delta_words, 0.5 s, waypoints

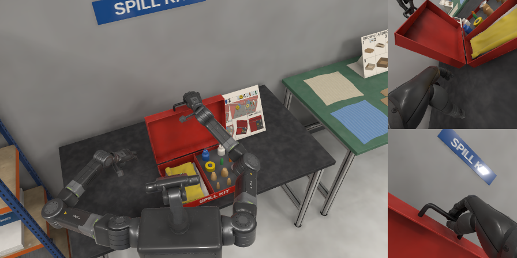R -94 1098 1282, -26 72 65, -26 -69 67, 0, tips 15 38 125, 23 51 124, 6 48 124, -10 43 56, -22 42 51. L -415 1315 1046, -10 96 24, -73 10 -68, 90, tips 15 6 125, 24 -99 126, 6 -99 126, -10 -40 66, -21 -39 60. Base. Camera 1484, -4 71 70, 100 5 0

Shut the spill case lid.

R right 1 near 3 tipaway 0t500499499i500501500m500502500r500499500l500500500 L right 0 close 1t500500500i500500500m500500500r500500500l501500499 B500500500
